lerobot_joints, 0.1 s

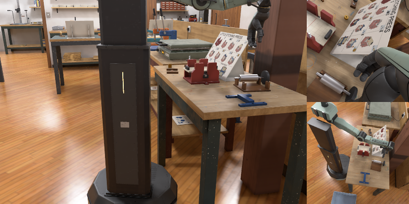R joints 89 65 38 12 -106 -97, 97 -703 1127, -42 -7 -90, 89 17 -43, 56, tips 20 19 149, 31 94 150, 8 94 150, -14 48 80. Torso joints 763. Base. Camera -1507 -285 1300, 94 9 -32, 10 -100 0
{"j1.pos": 89.4, "j2.pos": 65.4, "j3.pos": 38.1, "j4.pos": 12.0, "j5.pos": -105.6, "j6.pos": -97.1, "grip.pos": 49, "thumb_x.pos": 19.6, "thumb_y.pos": 18.6, "thumb_z.pos": 149.0, "index_x.pos": 31.1, "index_y.pos": 93.8, "index_z.pos": 149.7, "middle_x.pos": 8.3, "middle_y.pos": 93.9, "middle_z.pos": 149.9, "ring_x.pos": -13.5, "ring_y.pos": 48.3, "ring_z.pos": 79.9, "t1.pos": 763.2, "forward.pos": 0.0, "left.pos": 0.0, "turn_left.pos": 0.0}

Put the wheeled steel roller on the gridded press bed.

{"j1.pos": 89.4, "j2.pos": 65.9, "j3.pos": 38.1, "j4.pos": 12.1, "j5.pos": -106.0, "j6.pos": -97.0, "grip.pos": 49, "thumb_x.pos": 19.7, "thumb_y.pos": 18.4, "thumb_z.pos": 149.0, "index_x.pos": 31.1, "index_y.pos": 93.9, "index_z.pos": 149.6, "middle_x.pos": 8.3, "middle_y.pos": 94.6, "middle_z.pos": 149.9, "ring_x.pos": -13.6, "ring_y.pos": 48.2, "ring_z.pos": 79.2, "t1.pos": 735.1, "forward.pos": 0.0, "left.pos": 0.0, "turn_left.pos": 0.0}
